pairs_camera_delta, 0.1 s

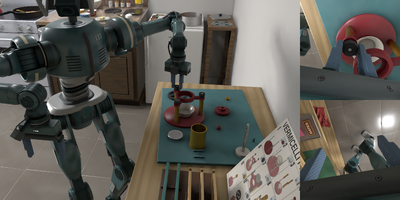R -325 170 897, 0 87 49, -99 -6 12, 96. L 127 -67 1338, 1 86 50, 88 23 -42, 26. Base. Camera 1608, -1 -86 -50

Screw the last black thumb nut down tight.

R: position x=+0 y=+1 z=+0 | L: position x=-1 y=+0 z=-1 rotation rx=-0.1 ry=+23.7 rz=+14.0 grip=-10
